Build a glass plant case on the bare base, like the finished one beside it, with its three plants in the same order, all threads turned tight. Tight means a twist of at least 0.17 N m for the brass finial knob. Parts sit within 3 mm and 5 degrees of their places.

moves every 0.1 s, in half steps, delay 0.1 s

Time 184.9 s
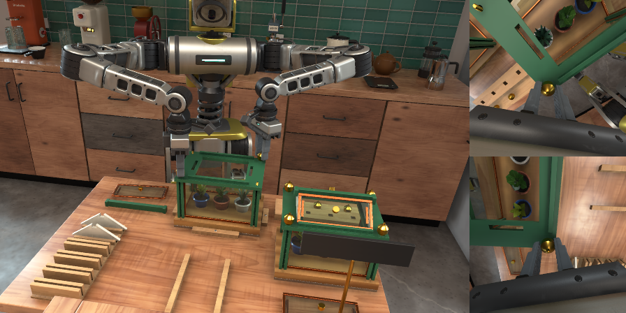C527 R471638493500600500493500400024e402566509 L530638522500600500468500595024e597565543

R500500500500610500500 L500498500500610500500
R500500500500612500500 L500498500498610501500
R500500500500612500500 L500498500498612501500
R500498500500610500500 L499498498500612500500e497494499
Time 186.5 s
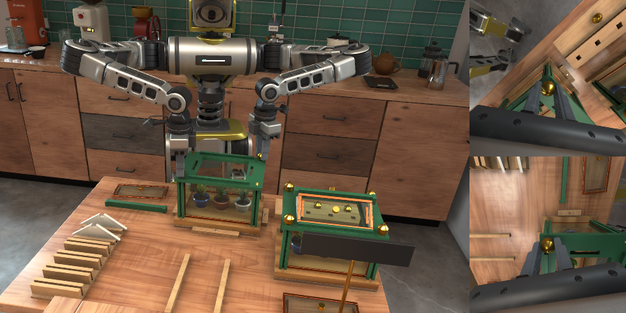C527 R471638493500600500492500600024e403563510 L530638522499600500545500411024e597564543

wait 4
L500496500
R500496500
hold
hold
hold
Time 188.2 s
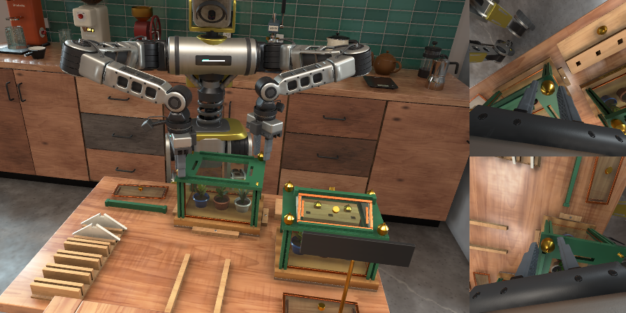C527 R471637493500600499453501588035e403563510 L530637522500600500577500436036e597564543

R500500500500390500500 L500500500500388500500e497494499
R500500500500390500500 L500500500500388500500
R500500500498390501500 L500500500500390500500
R500500500498390501500e500500500 L500500500500390500500
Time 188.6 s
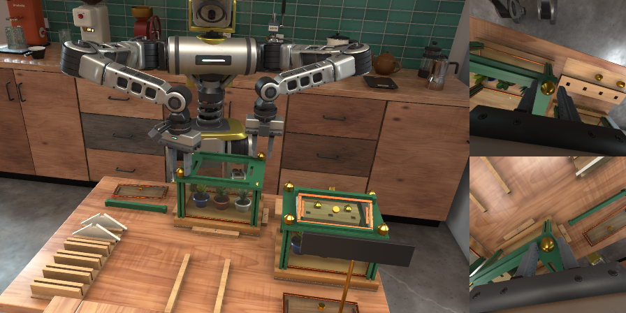C527 R471638493500600500403501525035e403565510 L530637522500600500599500514036e597564543

R500500500500388500500 L500500500500388500500
R500500500500388500500 L500500500500388500500e500496500
R500500500500390500500 L500500500501388502500
R500500500500390500500 L500498500501390502500
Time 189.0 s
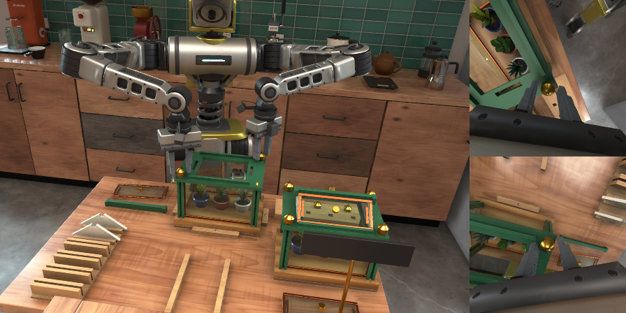C527 R471638493501600500416500446035e402565510 L530637522500600500557500582036e597564543

R500500500498388501500e502500499 L500500500500390500500e500498500
R500500500498388501500 L500500500500388500500
R500500500500390500500 L500500500500388500500
R500500500500390500500 L500500500500390500500
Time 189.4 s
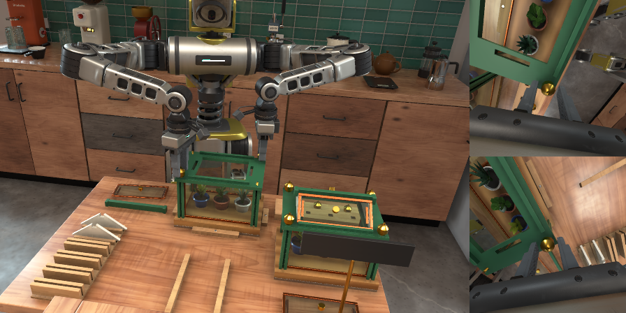C527 R471638493500600500483500401035e402566510 L530637522500600500478500597036e597564543

R500500500500390500500 L500500500500390500500e497496499
R500500500500388500500 L500500500500388500500
R500500500498388501500e500498500 L500500500500388500500
R500500500498390501500 L500500500500390500500
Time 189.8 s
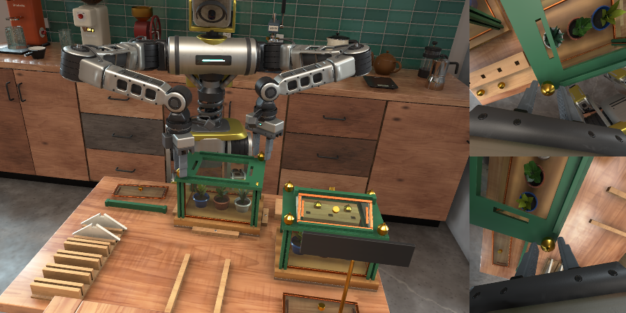C527 R471638493501600499569499428035e402567510 L530637522500600500408500540036e597564543

R500500500500390500500 L500500500500390500500
R500500500501390502500 L500500500500388500500e500498500
R500500500500388500500 L500500500500388500500
R500500500500388500500e500498500 L500500500500390500500
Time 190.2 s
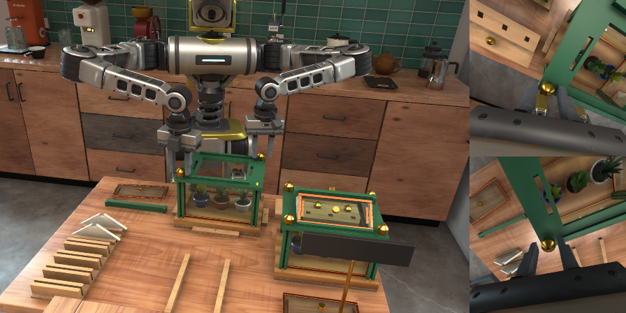C527 R471638493501600500600499502035e402568510 L530637522500600500408500460036e597564543

R500500500498390501500 L500500500500390500500
R500500500498390501500 L500500500500388500500e500498500
R500500500500388500500 L500500500500388500500
R500500500501388502500 L500500500500390500500
